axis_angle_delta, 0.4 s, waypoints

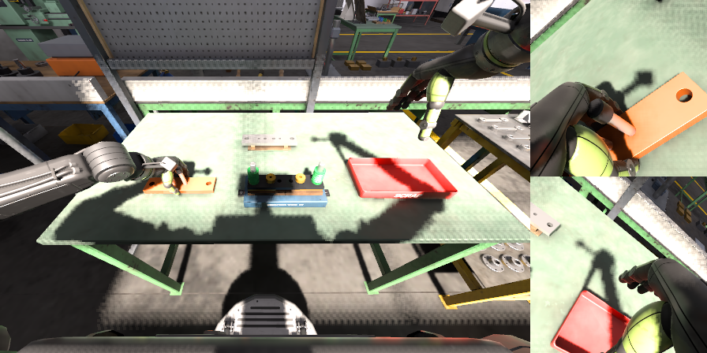R 439 -297 255, -1 0 -100, 100 0 -1, 96, tips 15 -12 123, 21 106 124, 4 106 125, -13 107 122, -28 104 102. L 457 269 15, 0 -7 -100, -100 5 0, 48, tips 15 -18 124, 21 -81 125, 4 -80 125, -12 -79 121, -27 -77 109. Base. Head 0 48. Camera 100 0 448, 67 0 -74, 0 -100 0

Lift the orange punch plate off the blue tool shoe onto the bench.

right position: 0.0 0.1 0.0; rotation: 0.85 0.49 -0.16 0.4
left position: 0.0 0.0 0.2; rotation: 0.47 -0.14 -0.87 0.7; gripper: 3.3; thumb: 0.2 -4.0 -1.4; index: 0.0 2.3 -0.4; middle: 0.0 1.4 -0.3; ring: 0.0 0.5 -0.1; little: 0.0 0.0 0.0
base: 0.0 0.0 0.0
head: -0.1 -0.1
